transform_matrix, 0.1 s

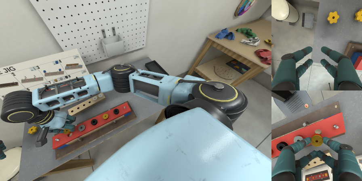R 402 122 110, 1 -1 -100, 54 84 0, 23, tips 18 -20 131, 19 20 131, -19 6 126, -19 -5 126. L 464 373 121, 0 0 -100, -5 -100 0, 20, tips 19 18 131, 19 -18 131, -19 -18 131, -19 18 131. Base. Camera 108 -43 577, 43 -37 -82, -64 -76 0
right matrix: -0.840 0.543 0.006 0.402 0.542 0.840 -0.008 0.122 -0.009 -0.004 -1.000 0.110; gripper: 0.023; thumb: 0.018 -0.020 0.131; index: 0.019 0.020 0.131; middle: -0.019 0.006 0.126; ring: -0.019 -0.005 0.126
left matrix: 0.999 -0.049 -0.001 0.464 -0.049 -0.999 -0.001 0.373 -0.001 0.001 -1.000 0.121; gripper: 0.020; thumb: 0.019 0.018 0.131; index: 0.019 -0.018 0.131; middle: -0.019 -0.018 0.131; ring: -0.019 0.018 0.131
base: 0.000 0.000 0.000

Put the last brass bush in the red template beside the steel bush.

right matrix: -0.846 0.533 0.002 0.397 0.533 0.846 0.003 0.132 0.000 0.003 -1.000 0.107; gripper: 0.008; thumb: 0.018 -0.002 0.124; index: 0.019 -0.007 0.119; middle: -0.019 -0.004 0.121; ring: -0.019 0.004 0.121
left matrix: 0.999 -0.049 -0.001 0.464 -0.049 -0.999 -0.001 0.372 -0.001 0.001 -1.000 0.121; thumb: 0.019 0.018 0.132; index: 0.019 -0.019 0.131; ring: -0.019 0.018 0.132
